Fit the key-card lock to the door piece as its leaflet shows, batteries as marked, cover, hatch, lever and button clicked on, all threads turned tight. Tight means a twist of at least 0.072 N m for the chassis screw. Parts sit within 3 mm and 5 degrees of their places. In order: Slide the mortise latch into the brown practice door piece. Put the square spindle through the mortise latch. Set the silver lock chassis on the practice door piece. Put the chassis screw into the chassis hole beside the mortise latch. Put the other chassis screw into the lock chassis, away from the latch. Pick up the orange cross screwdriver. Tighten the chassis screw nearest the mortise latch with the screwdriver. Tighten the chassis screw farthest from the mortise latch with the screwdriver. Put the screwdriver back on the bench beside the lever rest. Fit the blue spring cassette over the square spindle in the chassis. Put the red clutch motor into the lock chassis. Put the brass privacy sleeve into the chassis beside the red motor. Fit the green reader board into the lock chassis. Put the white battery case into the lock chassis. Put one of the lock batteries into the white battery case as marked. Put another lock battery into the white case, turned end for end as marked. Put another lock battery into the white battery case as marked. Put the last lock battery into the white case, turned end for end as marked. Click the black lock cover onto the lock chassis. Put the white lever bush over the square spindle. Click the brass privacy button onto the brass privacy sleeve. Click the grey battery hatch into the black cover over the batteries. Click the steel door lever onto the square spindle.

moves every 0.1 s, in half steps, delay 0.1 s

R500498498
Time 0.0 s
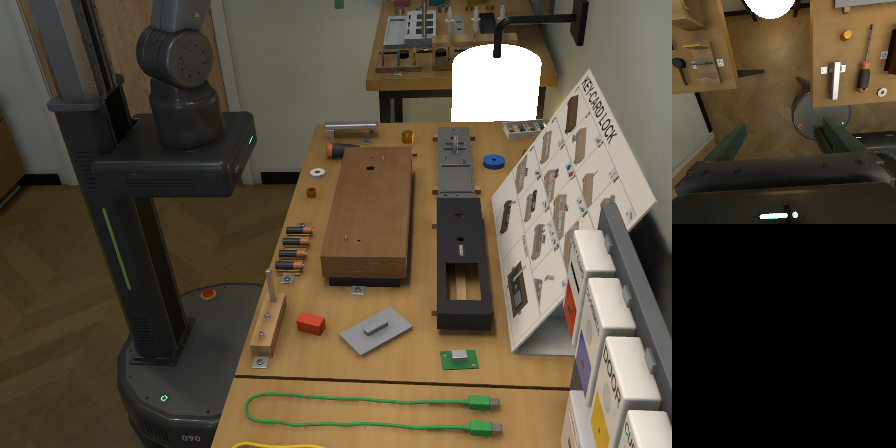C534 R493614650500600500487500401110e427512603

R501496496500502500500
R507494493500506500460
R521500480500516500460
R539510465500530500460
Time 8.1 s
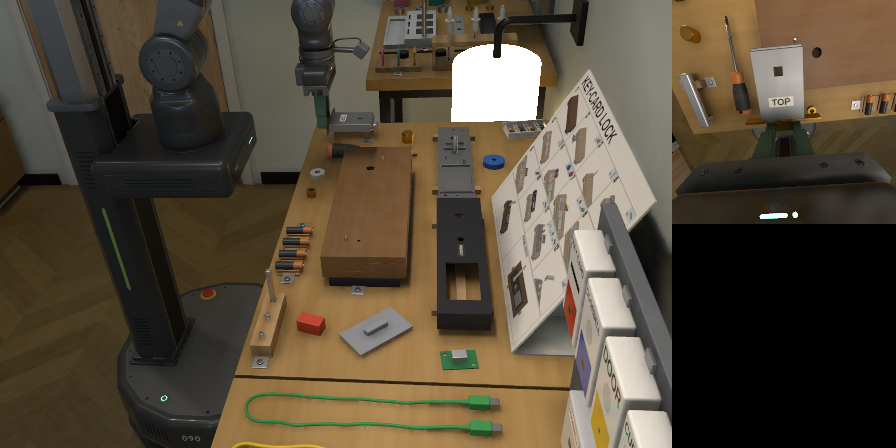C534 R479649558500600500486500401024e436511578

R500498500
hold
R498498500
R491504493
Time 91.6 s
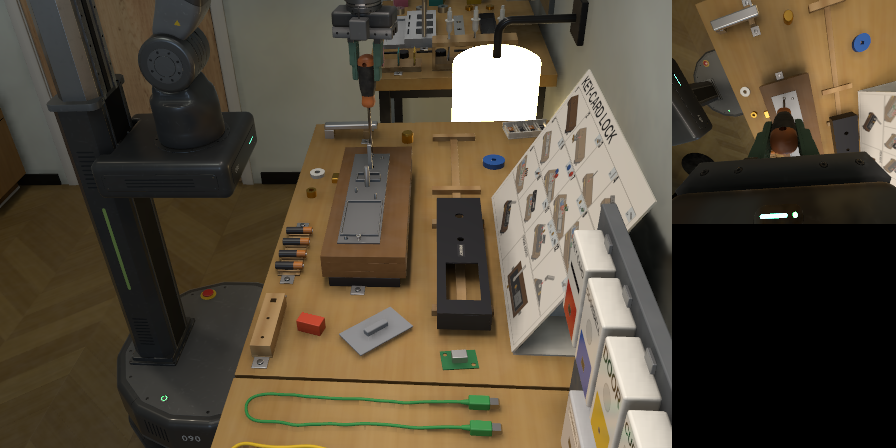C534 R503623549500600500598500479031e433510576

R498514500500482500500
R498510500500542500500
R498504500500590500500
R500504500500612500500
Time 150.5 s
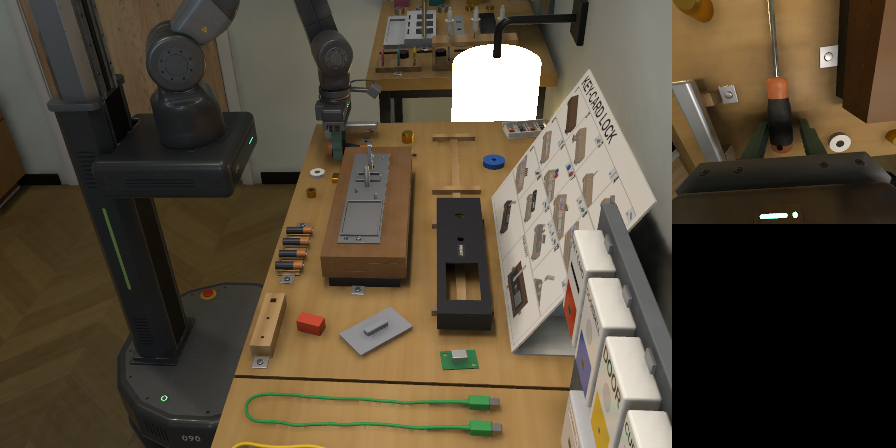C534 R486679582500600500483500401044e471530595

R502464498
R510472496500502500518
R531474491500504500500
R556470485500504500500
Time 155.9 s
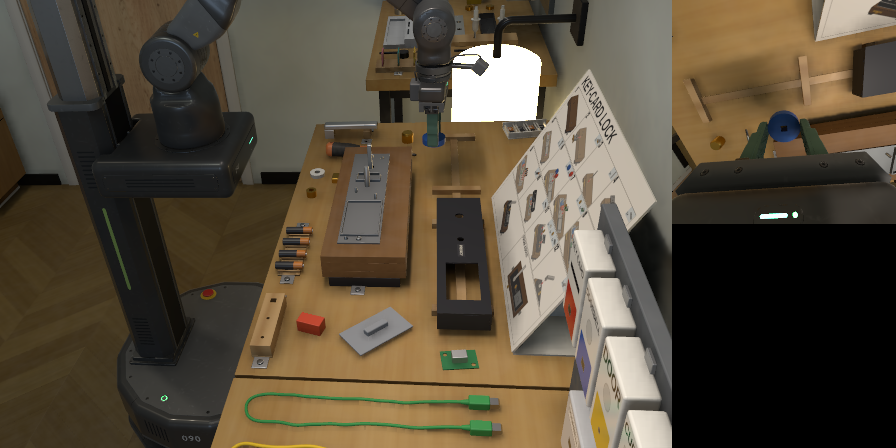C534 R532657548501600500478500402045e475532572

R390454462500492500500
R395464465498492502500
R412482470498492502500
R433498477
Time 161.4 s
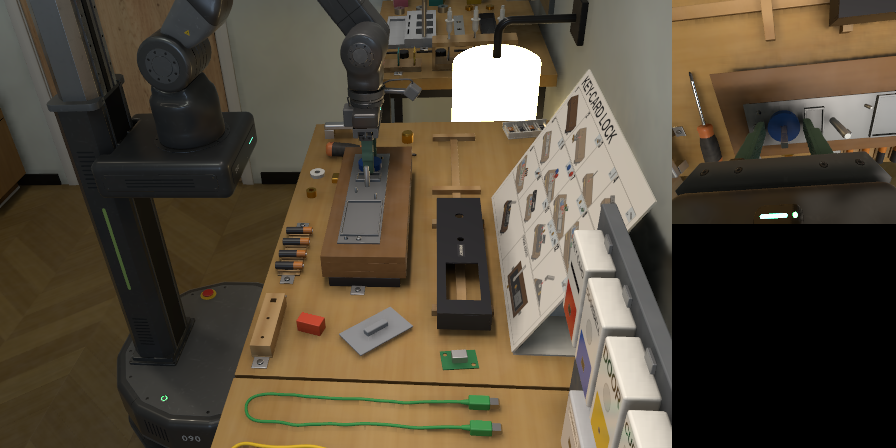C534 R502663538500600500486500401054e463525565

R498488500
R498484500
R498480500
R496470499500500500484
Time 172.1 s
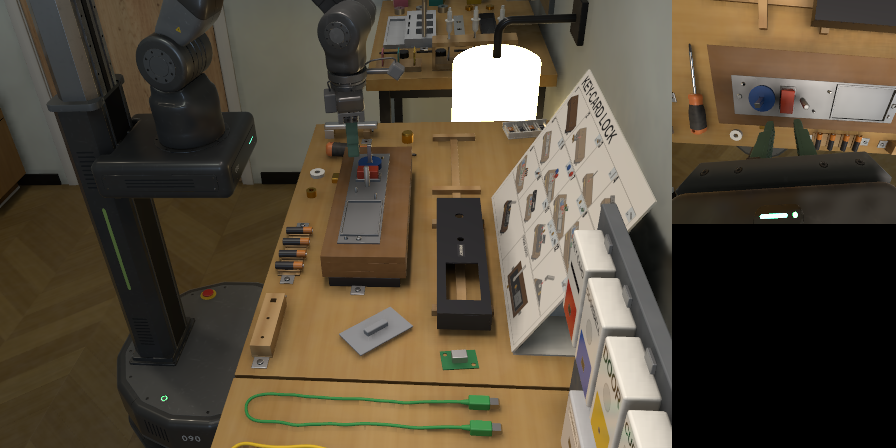C534 R493651530500600500508500400027e449517564

R444534532500404500500
R442536532500402500500
R444540532498404500500
R446544529498408500500
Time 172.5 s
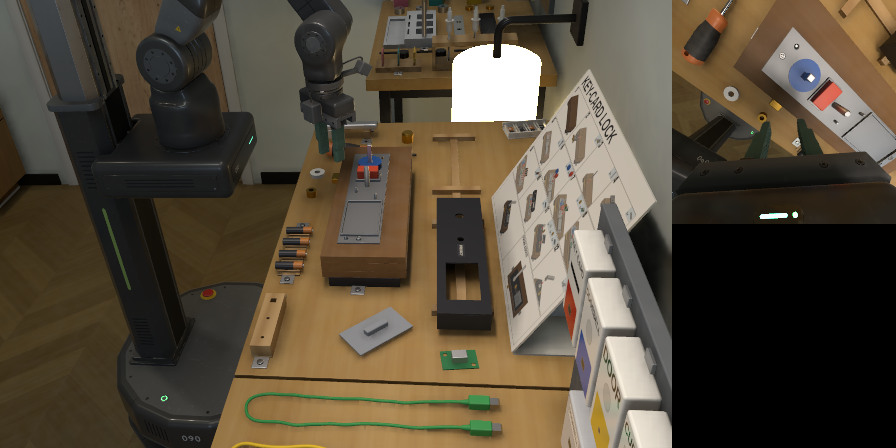C534 R482657536501600500568500427037e448517565

R454552526500420502500
R463554520500436502500
R478546512500460500500
R489534506500480500500
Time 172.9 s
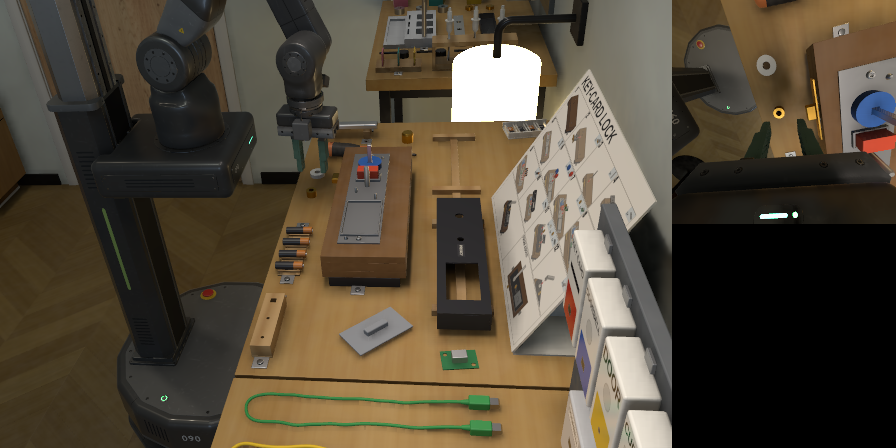C534 R472668542500600500597500477037e456521564

R494518503500492500500
hold
hold
hold
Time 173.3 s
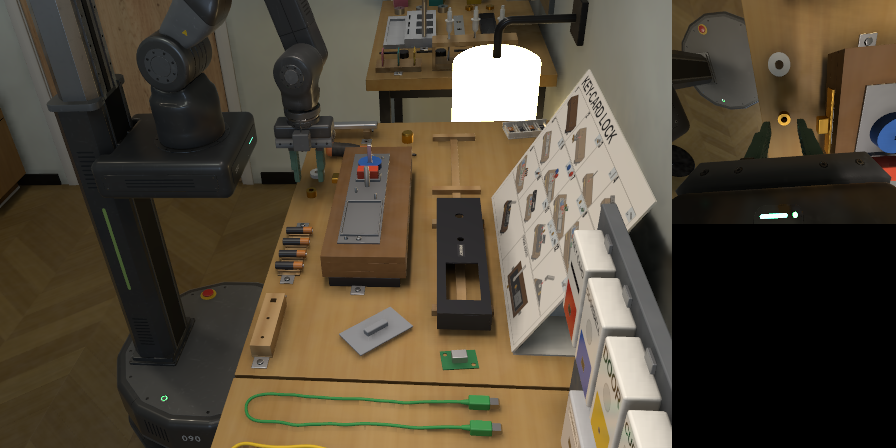C534 R471672542500600500599500487037e461524563

hold
hold
R500500500
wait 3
R498508500
R498520498
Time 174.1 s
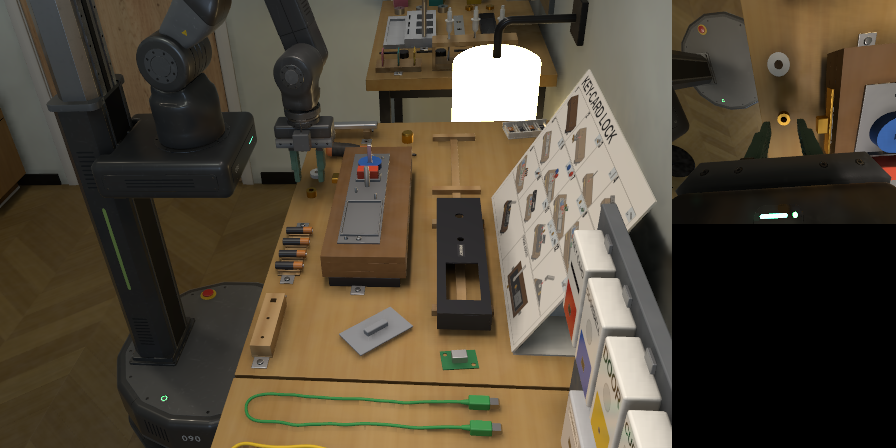C534 R471672542500600500599500487037e461524563

R498532498
R498538500
R500530502
R500518500
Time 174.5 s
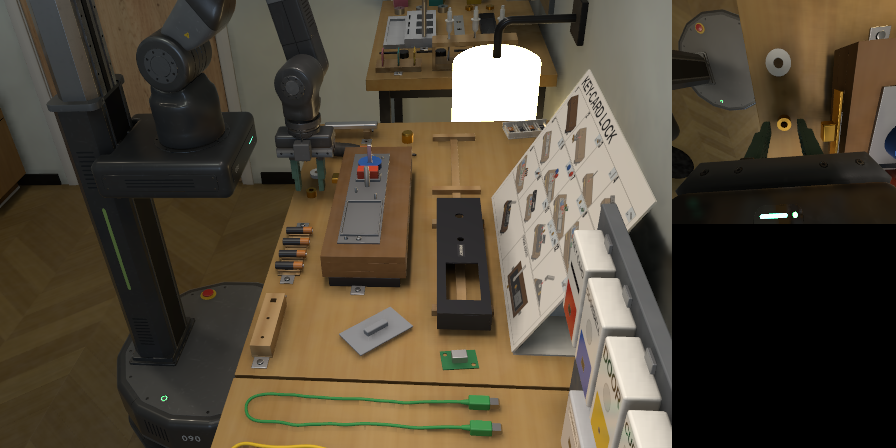C534 R470679542500600500599500487037e468529560

hold
hold
hold
R498500502500500500473
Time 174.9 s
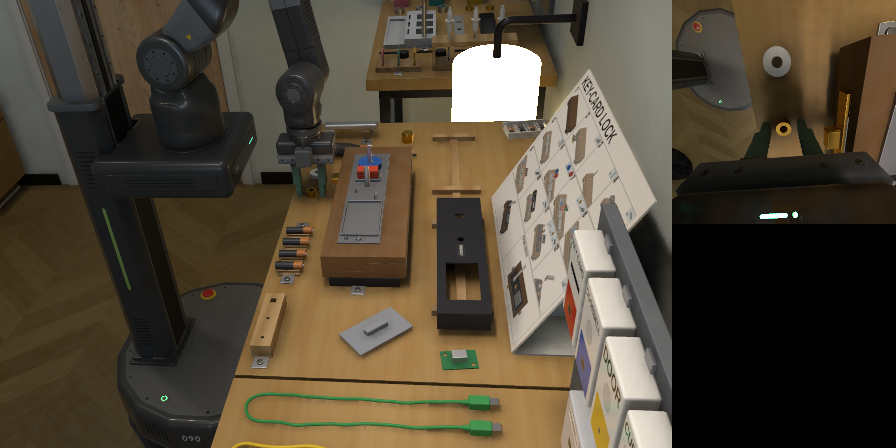C534 R471681542500600500599500487037e471531559

hold
hold
hold
hold
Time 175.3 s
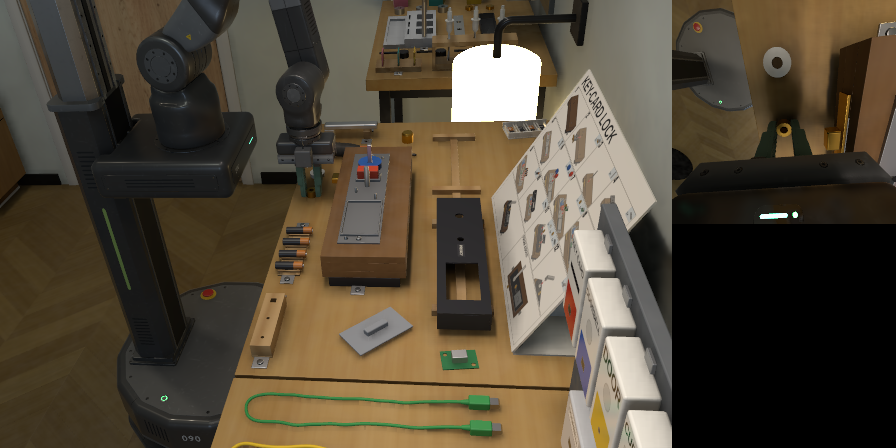C534 R471681542500600500599500487019e471531559

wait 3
R498494500
R500486500
R502468498
R509450492
R520430485
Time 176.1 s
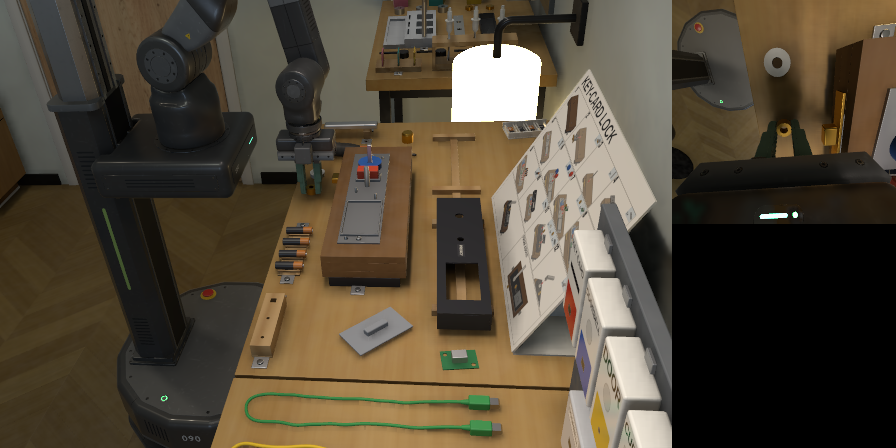C534 R471678542500600500599500487019e468529560

R534418474
R552416461
R567422450
R576436443
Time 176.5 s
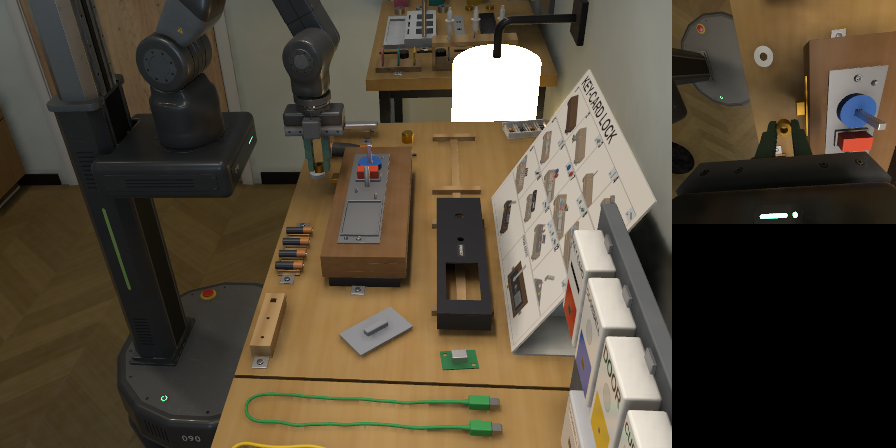C534 R476664538500600500599500487019e452519563

R579452440
R570476446
R556494458
R534504474
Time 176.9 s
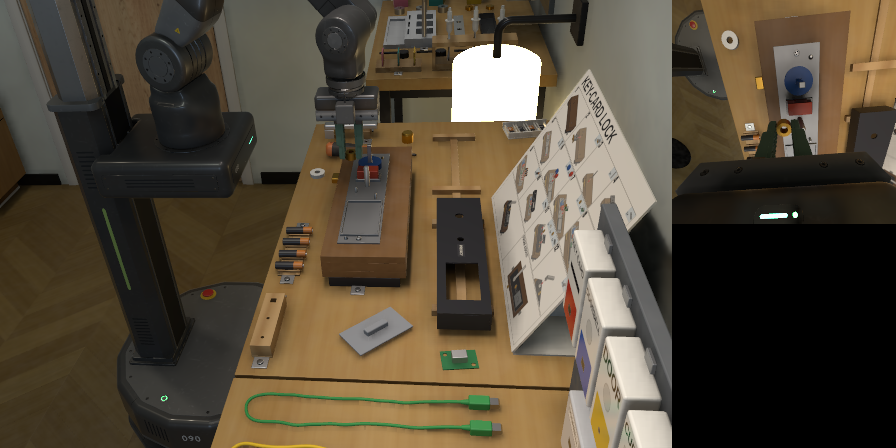C534 R494651524499600500599501487019e451519560

R516506487
R504504497
hold
hold
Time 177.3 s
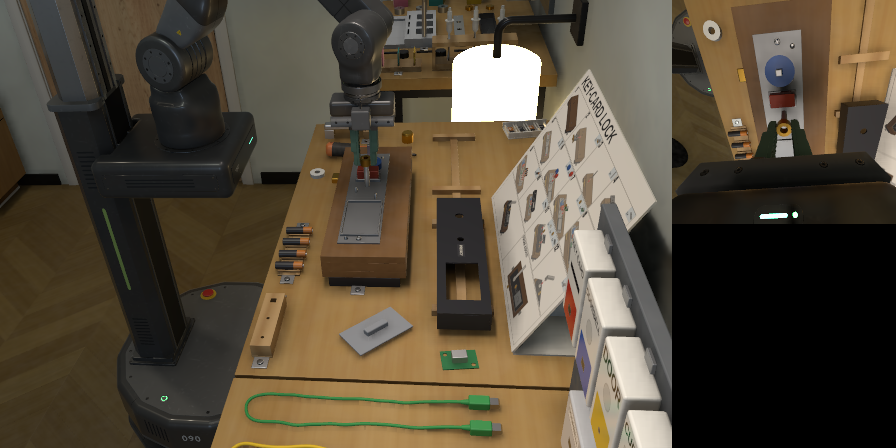C534 R499653520500600500599500487019e455521558

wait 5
R498500502
R498502502
R498506500
R498510500
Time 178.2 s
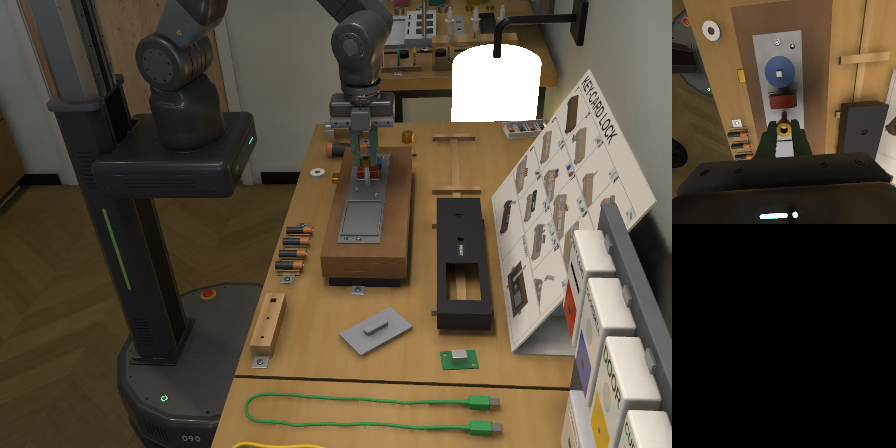C534 R499653520500600500599500487019e455522558

R498510500
R498510502
R498510500
R498510500
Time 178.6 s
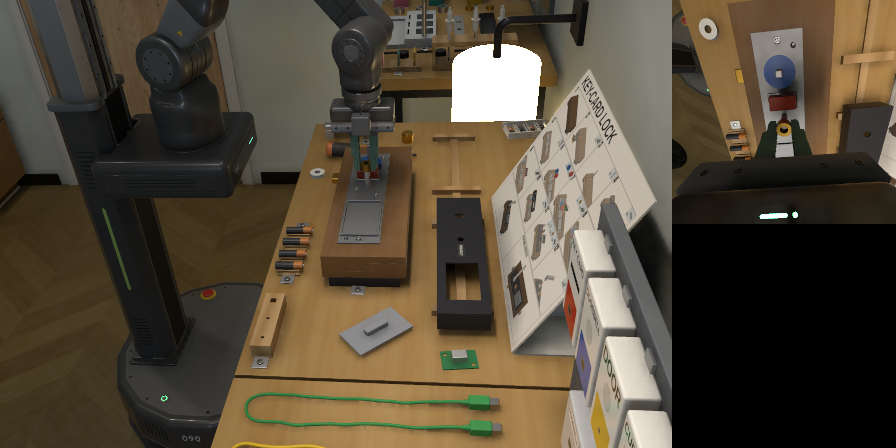C534 R499656520500600500599500487019e457523557

R498510500
R498512500
R498512500
R498510500
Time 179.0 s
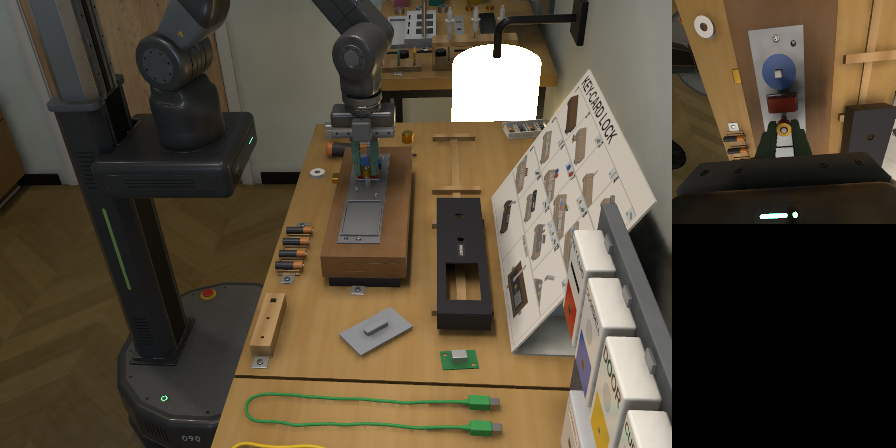C534 R499658520500600500599500487019e459524556

R498510500
R498510500
R498510500
R498510500
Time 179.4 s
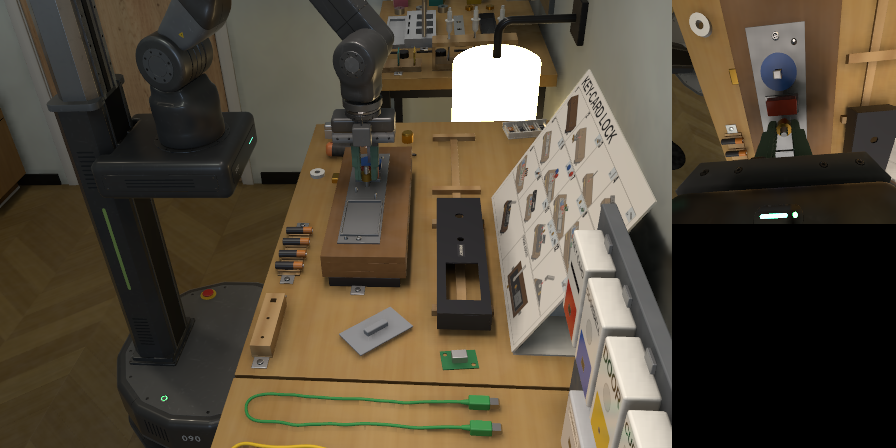C534 R499661520500600500599500487019e461525555

R498510500
R498510500
R498510500
R498510500
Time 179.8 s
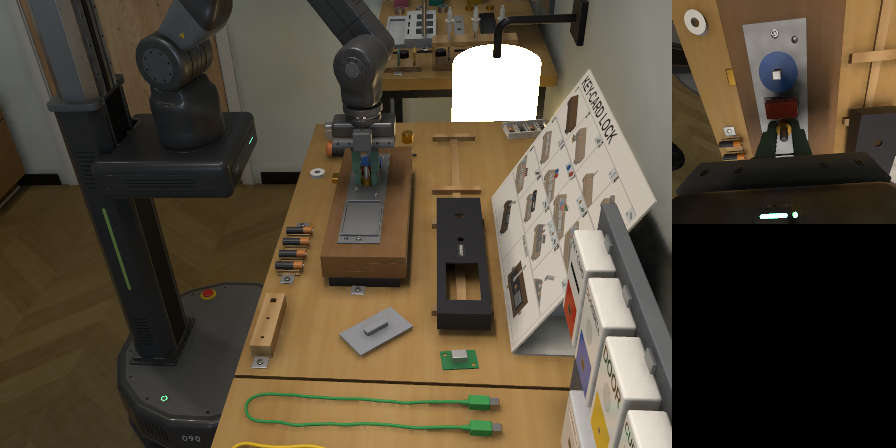C534 R499663520500600500599500487019e462526555

hold
R498502500
hold
hold
R498498500
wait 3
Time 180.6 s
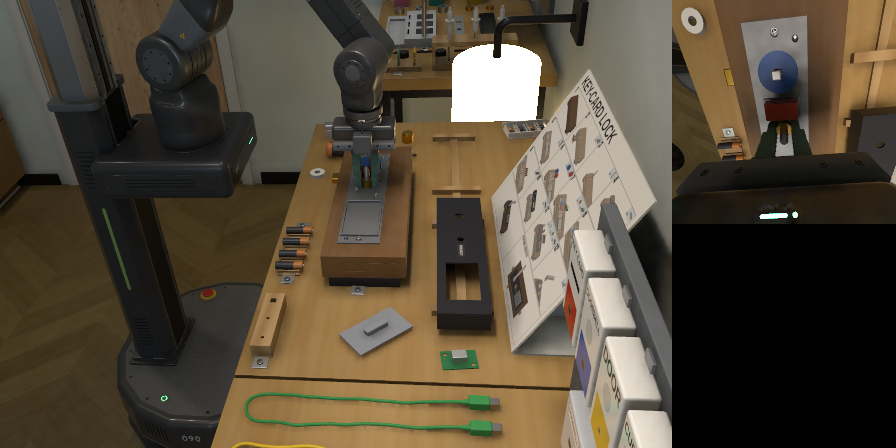C534 R499664520500600500599500487019e463527554

R498498500500500500510
hold
hold
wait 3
R498498502
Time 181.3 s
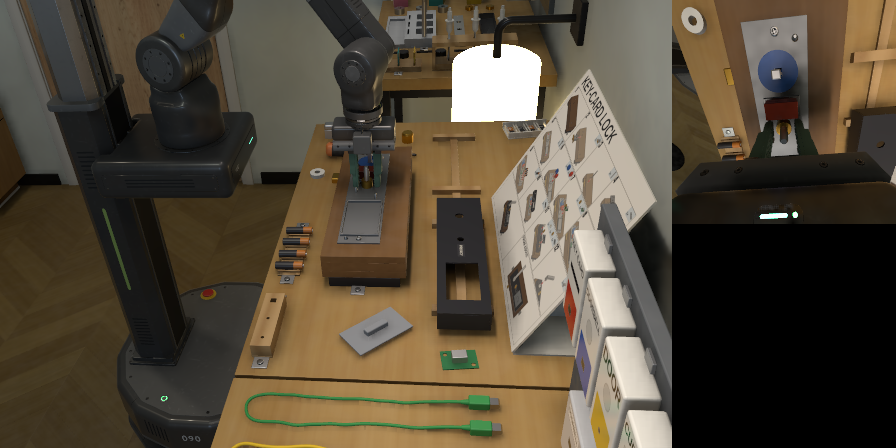C534 R499664520500600500599500487029e463527554

R498494502
R498488502
R498482502
R498478500
R498476500
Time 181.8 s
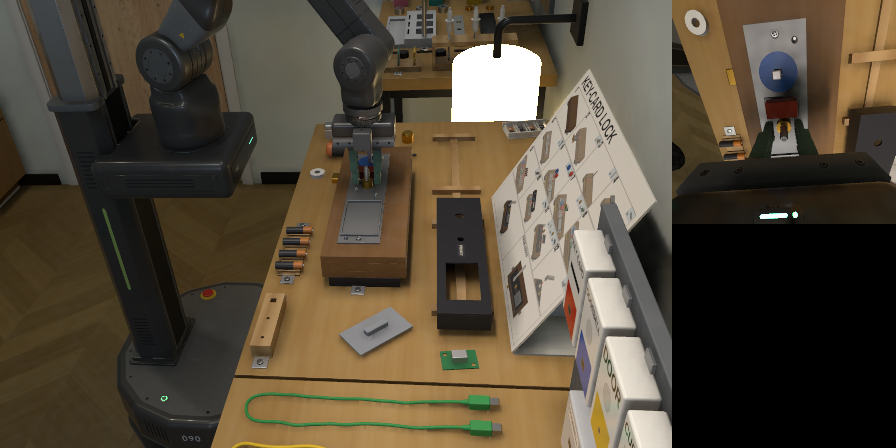C534 R499663520500600500599500487029e462526555

R498472498
R501464492500504498500
R506458477500512498503
R512466451500522498500
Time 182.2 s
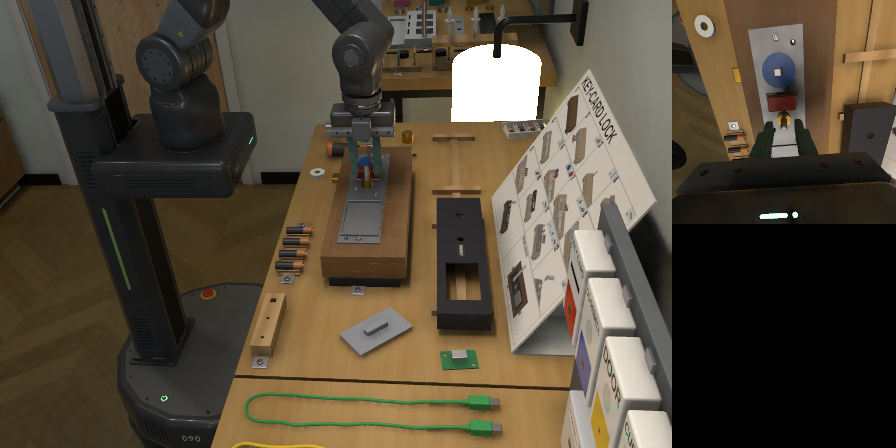C534 R499656519500600500599500486029e458523556

R520482424499532496500
R528500398501542494500
R532514385501548494500
R533518379501550494500
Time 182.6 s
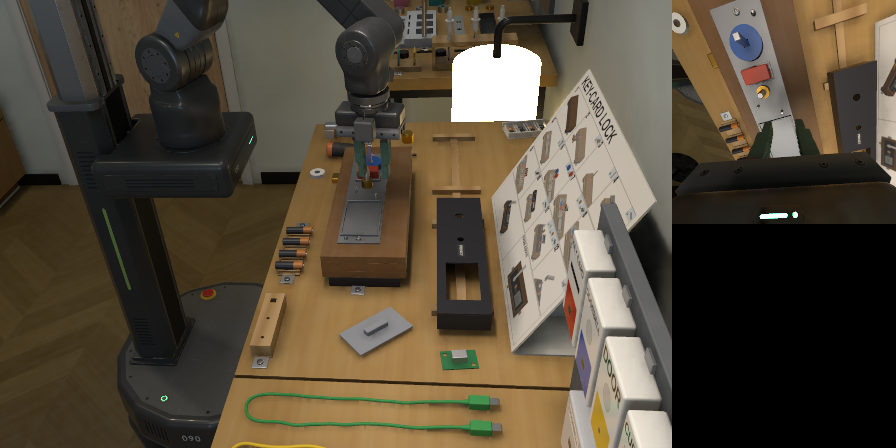C534 R502652507502600500595498468032e458525549

R533520381503552493500
R533520381503552493500
R535520381503552493500
R535518381503552493500
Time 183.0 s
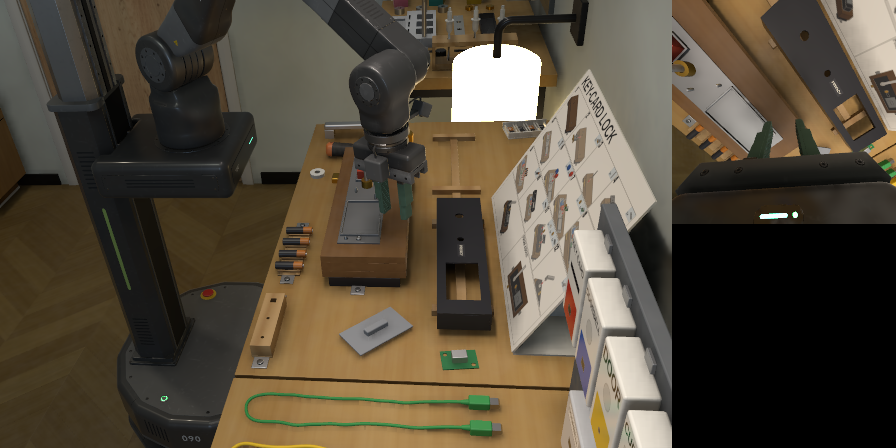C534 R510657478507600500573495432032e464537533

R533518381503550493500
R533518381503550493500
R533520381505550493500
R533520383505550493500
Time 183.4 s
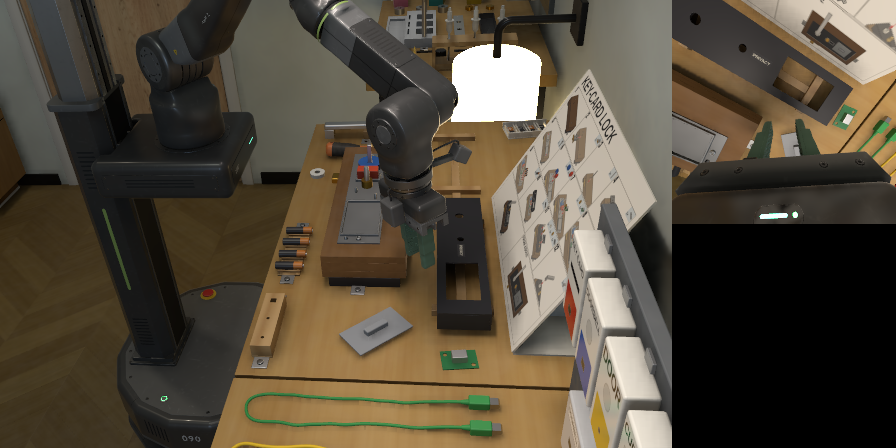C534 R518661452511599500542495409032e468552518

R532524389505548493500
R526528402505542493500
R522532423503534493500
R514528451501522496500
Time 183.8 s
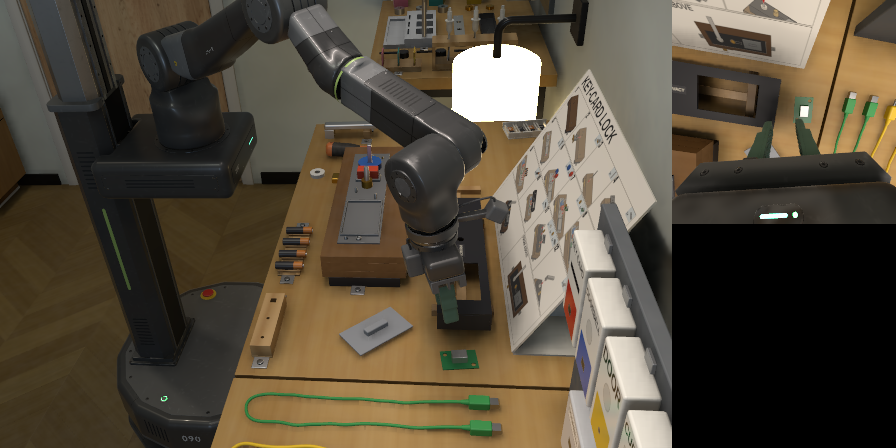C534 R524666431515599500512498401032e471575504

R508518476502510498500
R501508492
hold
R498498502498500500500
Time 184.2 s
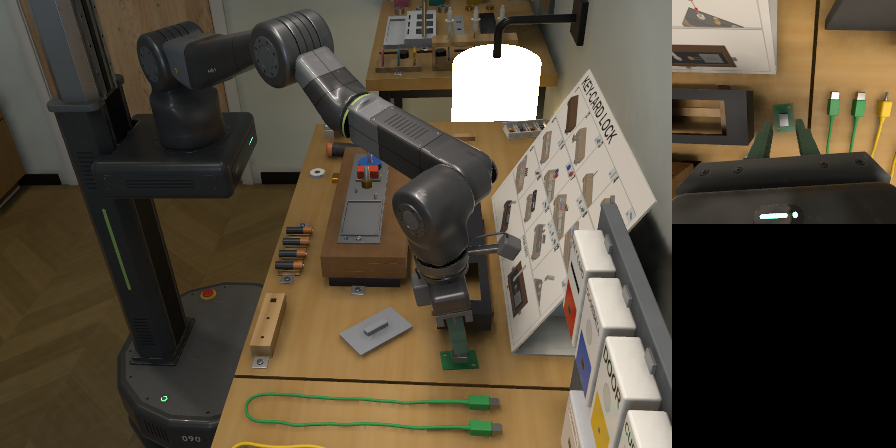C534 R526672421517598500498501400032e472588499

hold
hold
hold
R498506502
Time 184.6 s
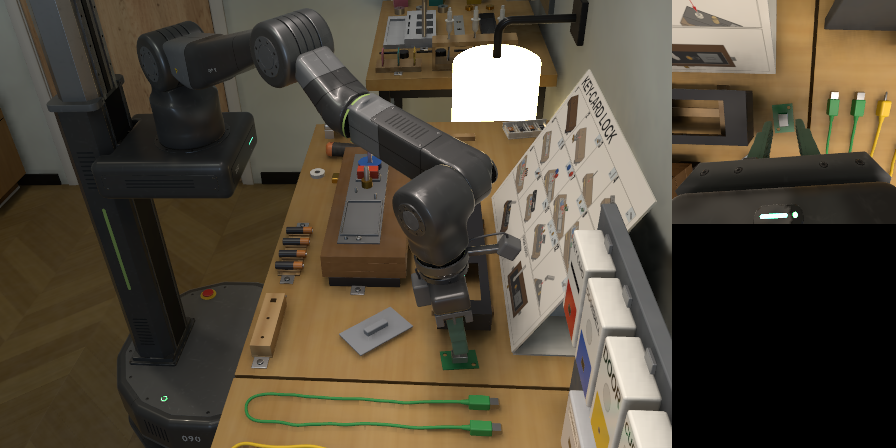C534 R526672421517599500498500400032e473588499

R499516504
R501530504
R500536502
R498528502
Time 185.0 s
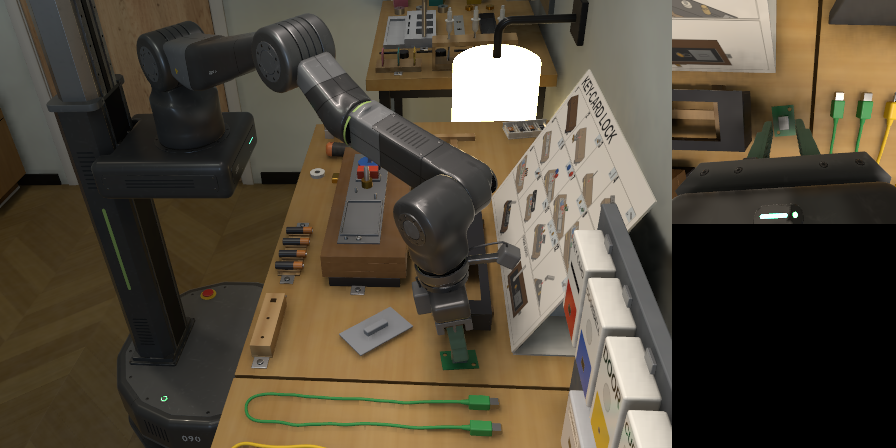C534 R527677421517599500498500400032e473590499

R498516502
R498504502
R498500502
R498496502500500498479
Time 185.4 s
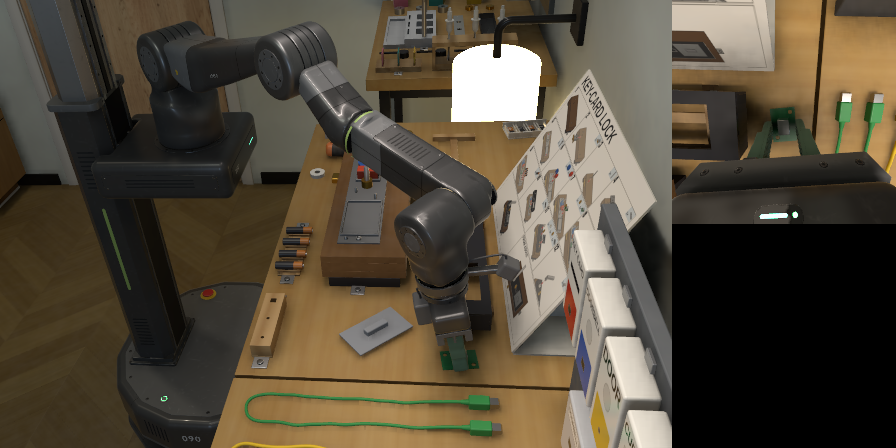C534 R527680421517599500498500400032e473592499

R498498502
hold
hold
hold
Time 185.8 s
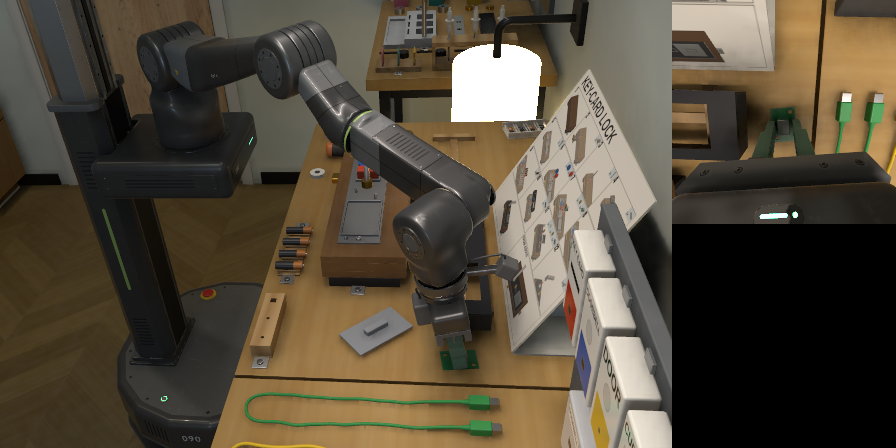C534 R527680421518598500498500400024e473592499

hold
hold
R498498502500500500495
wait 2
R498492502
R497482505
R495462509
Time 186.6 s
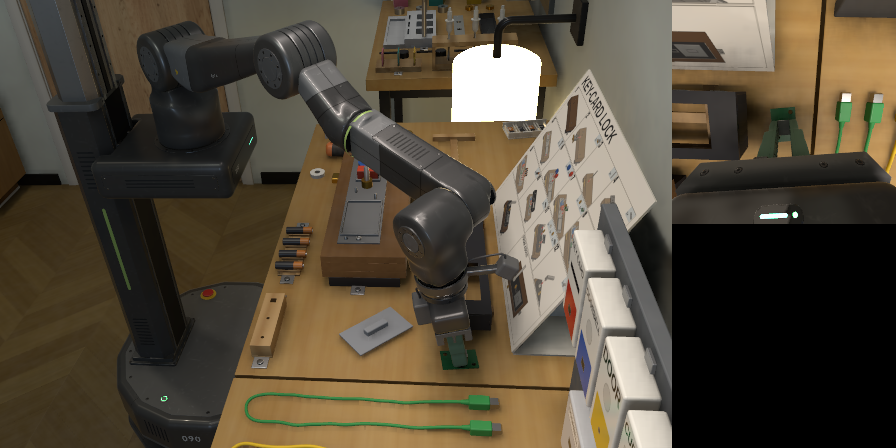C534 R527680421518598500498500400015e473592499

R493446519
R487434541
R478432564500502500500
R470442588500504500500
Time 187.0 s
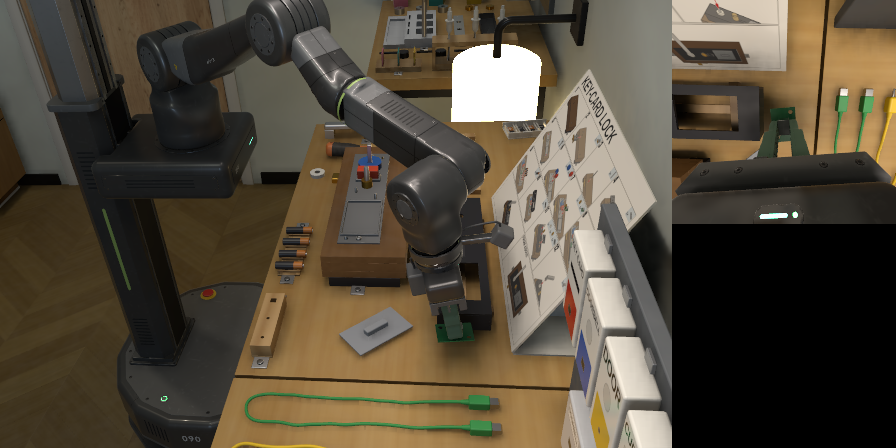C534 R525668427518598499498500400015e472580502

R463458608500504502500
R461470618500504502500
R459476620
R458478623502504500500
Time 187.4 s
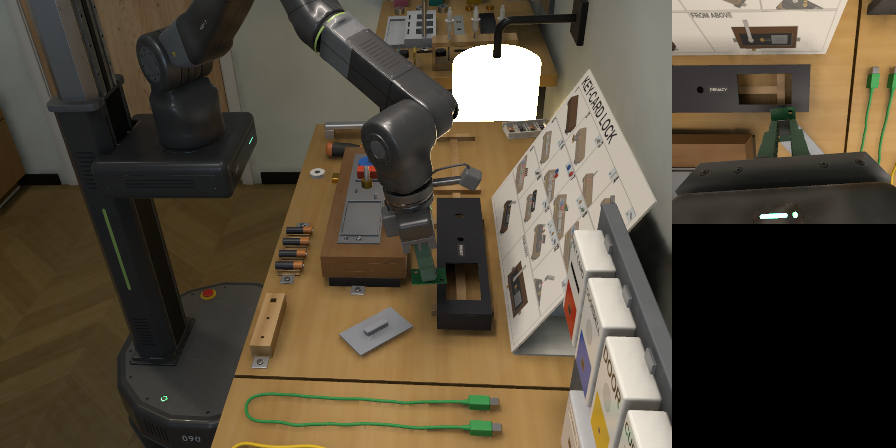C534 R518660449518598498495499400015e467554515

R458478623502504500500
R458476623500504502500
R460478622500504502500
R460478622502504500500
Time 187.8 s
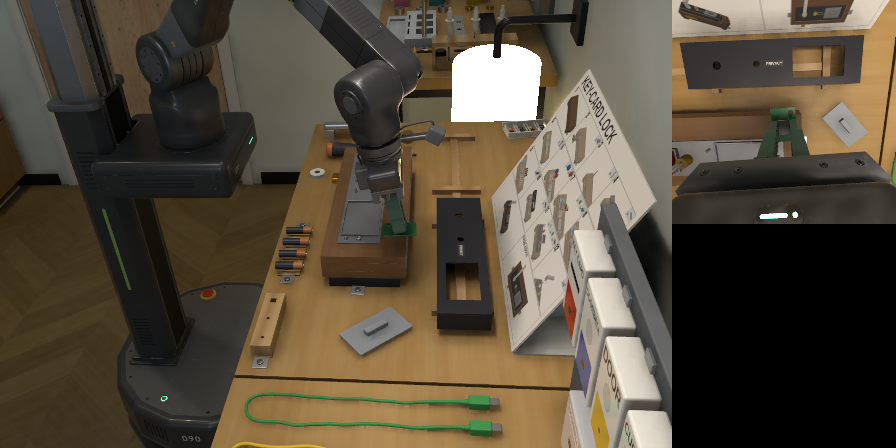C534 R509656475518598498492499400015e461536530

R459478620502504500500
R461480616500504500500
R464486609500504500500
R470498590502504500500
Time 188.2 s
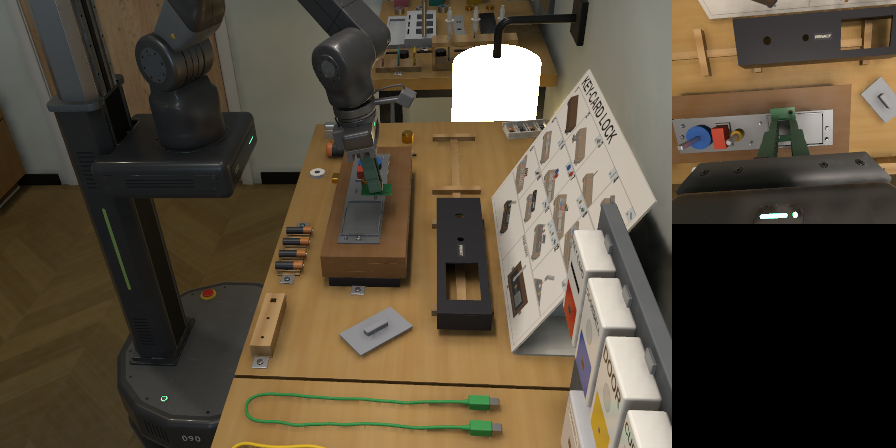C534 R501652500518598497488499401015e453524546

R478512564
R488528535
R494536515
R499530504
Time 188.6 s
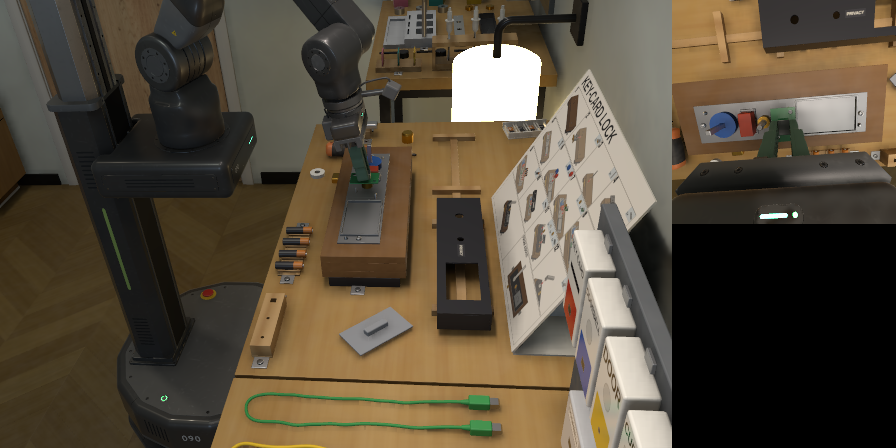C534 R498655512518598498487500401015e451521553

R498520500
R498508500
hold
hold
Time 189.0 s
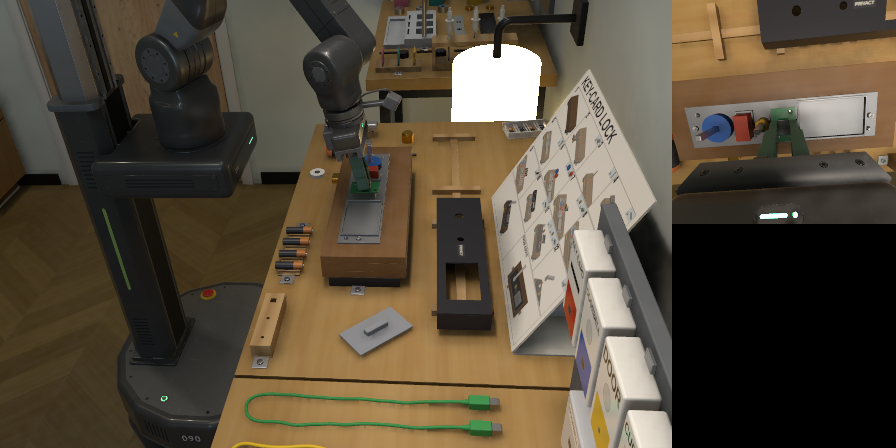C534 R498659512518598498487500401015e455523551

R498500500
R498502502
R498504502500502502500
R498508502
R498510502
R498508502
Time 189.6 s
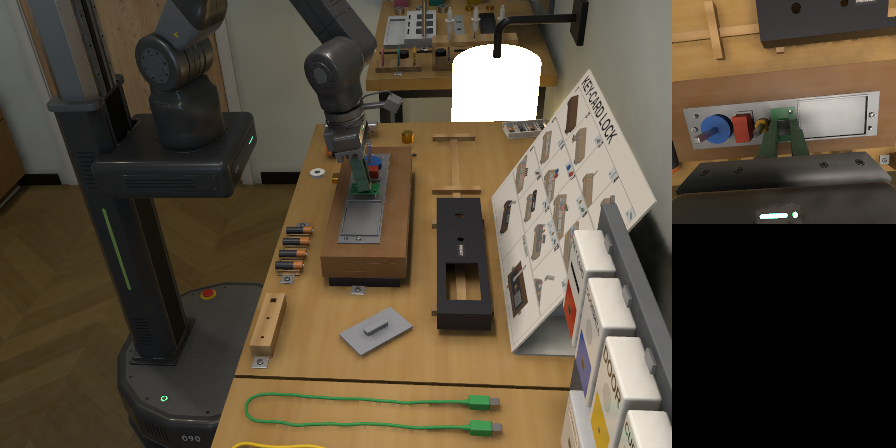C534 R498660512517599498486500401015e456524551

R498508502
R498508500
R498508500
R500506500
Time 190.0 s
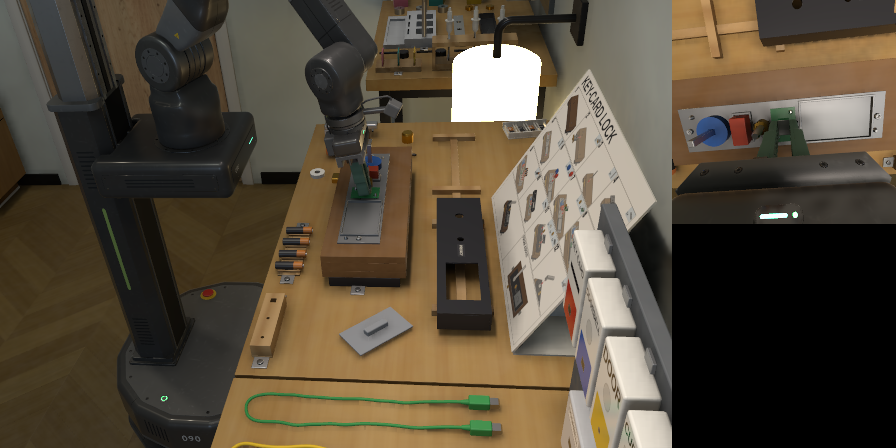C534 R498663512517599498486500401015e457525550

R500504502
hold
hold
R498502502500500500510
R498502500500500500509
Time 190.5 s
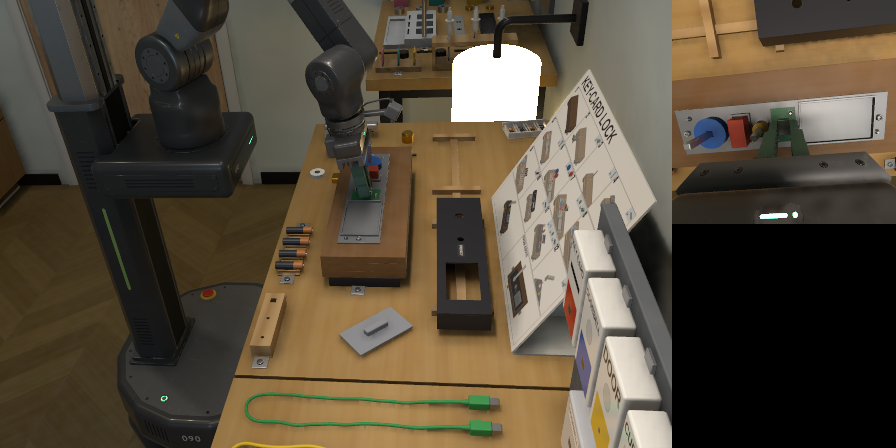C534 R498664512517598498486500401015e458525549

hold
hold
R498500502
hold
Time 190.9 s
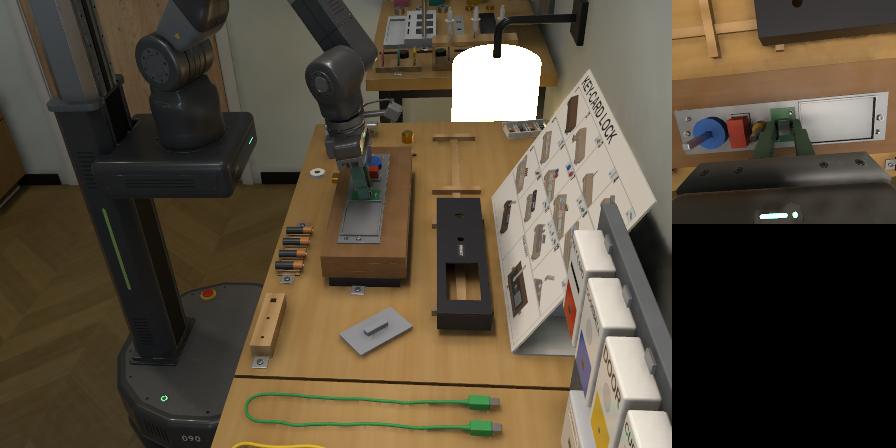C534 R498664512517598498486500401024e458526549

R498494502
R498490500
R498486500
R498482500
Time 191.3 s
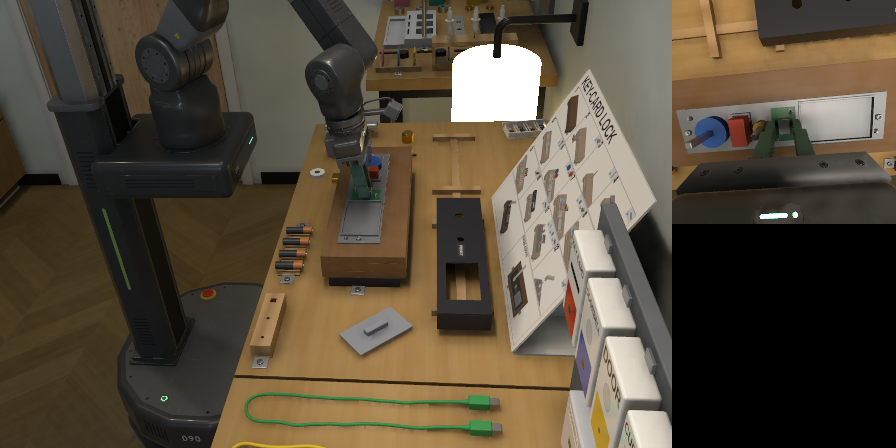C534 R498663512517598498486500401024e458525550

R498480502
R498480502
R501474504
R505462507
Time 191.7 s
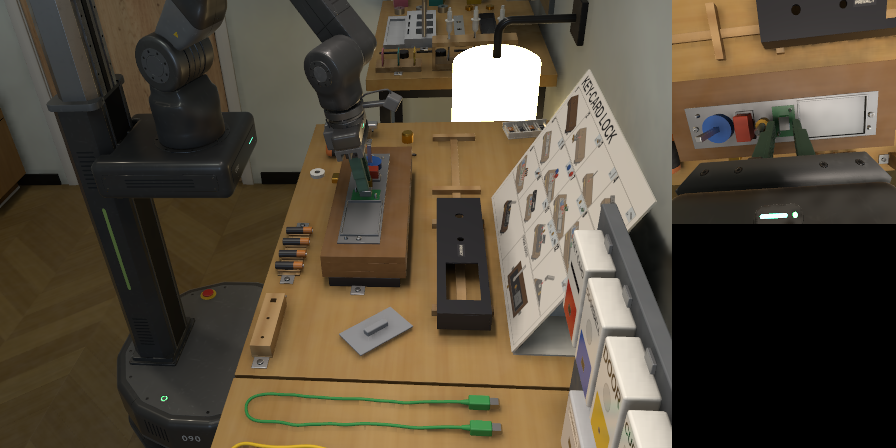C534 R498659512517598498486500401024e455523551

R519460519498498500540
R538470536498498502540
R560486555501496504540
R577504570501496504540
